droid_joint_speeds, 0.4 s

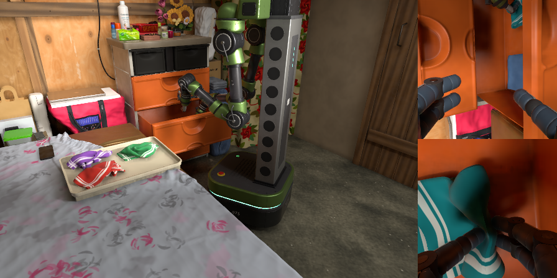R joints 14 6 73 31 -62 92, 539 -309 357, 11 -22 -97, -52 -84 13, 8, tips 0 -11 142, 12 13 147, -12 14 146. L joints -1 -15 139 16 -106 -37, 444 99 669, 63 -62 -46, -33 32 -89, 60, tips 0 39 146, 12 -38 146, -12 -38 147. Torso joints 309. Base. Camera -500 1521 1192, 43 -80 -41, -88 -47 0

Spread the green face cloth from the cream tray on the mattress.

[0.02, -0.03, 0.07, 0.03, -0.04, 0.00, 0.58, 0.000, -0.020, 0.001, 0.000, 0.018, 0.002, 0.000, 0.020, 0.003, 0.00, 0.00, 0.00, 0.00, 0.00, 0.00, 0.52, 0.000, 0.000, 0.000, 0.000, 0.000, 0.000, 0.000, 0.000, 0.000, 0.000, 0.000, 0.000, 0.000]
